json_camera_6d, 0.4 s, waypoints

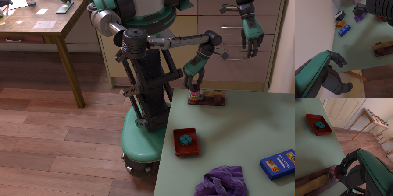R 209 -52 1387, 12 74 66, -86 41 -31, 18, tips 15 31 123, 23 64 125, 6 63 124, -11 43 56, -22 42 51. L 435 -207 1376, 12 74 67, -19 -64 74, 54, tips 15 -12 124, 24 -81 126, 7 -81 125, -10 -40 66, -22 -39 60. Base. Camera 993, -10 -74 -67
{"right": {"position": [0.209, -0.052, 1.387], "rotation": [0.498, 0.530, -0.686, -0.859, 0.410, -0.307], "gripper": 0.018, "thumb": [0.015, 0.031, 0.123], "index": [0.023, 0.064, 0.125], "middle": [0.006, 0.063, 0.124], "ring": [-0.011, 0.043, 0.056], "little": [-0.022, 0.042, 0.051]}, "left": {"position": [0.435, -0.207, 1.376], "rotation": [-0.976, 0.210, -0.063, -0.186, -0.644, 0.742], "gripper": 0.054, "thumb": [0.015, -0.012, 0.124], "index": [0.024, -0.081, 0.126], "middle": [0.007, -0.081, 0.125], "ring": [-0.010, -0.040, 0.066], "little": [-0.022, -0.039, 0.060]}, "base": [0.000, 0.000, 0.000]}

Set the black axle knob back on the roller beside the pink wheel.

{"right": {"position": [0.209, -0.053, 1.389], "rotation": [0.541, 0.519, -0.662, -0.833, 0.437, -0.340], "gripper": 0.020, "thumb": [0.015, 0.030, 0.123], "index": [0.023, 0.065, 0.125], "middle": [0.006, 0.065, 0.124], "ring": [-0.011, 0.043, 0.056], "little": [-0.021, 0.041, 0.052]}, "left": {"position": [0.435, -0.207, 1.376], "rotation": [-0.976, 0.209, -0.063, -0.186, -0.644, 0.742], "gripper": 0.053, "thumb": [0.015, -0.012, 0.124], "index": [0.024, -0.081, 0.126], "middle": [0.006, -0.081, 0.125], "ring": [-0.010, -0.040, 0.066], "little": [-0.021, -0.039, 0.060]}, "base": [0.000, 0.000, 0.000]}
